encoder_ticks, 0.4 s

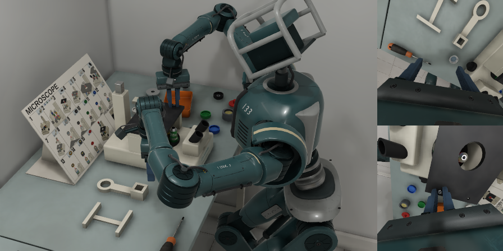R joints 123 54 -110 120 -70 88 136, 375 -213 170, -1 -1 -100, 96 27 -1, 14. L joints 107 44 -90 115 -75 95 76, 389 155 178, 1 0 -100, 8 -100 0, 84. Torso joints 291. Base. Camera 142 1357 1161, 9 -82 -56, -99 -11 -1
3443,2663,799,3415,1250,3044,3599,14,3261,2554,1023,3360,1199,3132,2911,84,291,0,0,2048

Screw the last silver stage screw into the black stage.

3448,2659,804,3409,1258,3051,3595,23,3263,2565,1023,3367,1200,3133,2922,84,291,0,0,2048
